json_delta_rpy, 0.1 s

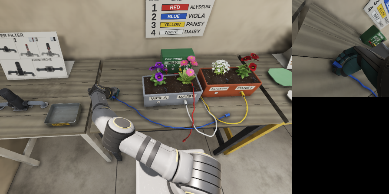R 549 333 853, 9 9 -99, 79 -61 1, 25, tips 12 21 105, 21 58 105, 6 59 105. Base. Head -3 53. Camera 13 156 1558, 60 -3 -80, -5 -100 0

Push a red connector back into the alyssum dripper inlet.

{"arm": {"position": {"x": -0.2, "y": -0.2, "z": 2.1}}}
